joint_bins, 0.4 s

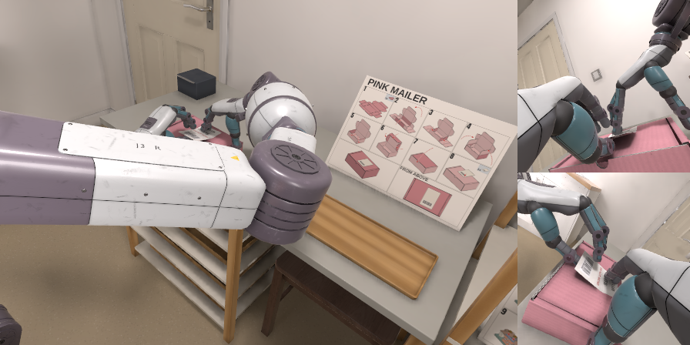R joints 99 36 -82 81 114 -54 -59, 784 -35 77, 1 17 -98, 4 98 17, 119, tips 22 -14 152, 30 129 154, 8 131 154. L joints 49 26 -55 117 -54 -73 85, 714 36 101, 81 4 -58, -55 -26 -79, 20, tips 22 -36 153, 30 -75 154, 6 -76 155. Torso joints 417. Base. Camera 135 -665 641, 64 47 -60, 64 -76 9

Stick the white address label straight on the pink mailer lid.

128 128 128 128 128 128 128 255 128 128 128 128 128 128 126 127 127 123 131 125 136 124 123 128 39 127 125 128 128 128 128 128 128 128 128 128 128 128
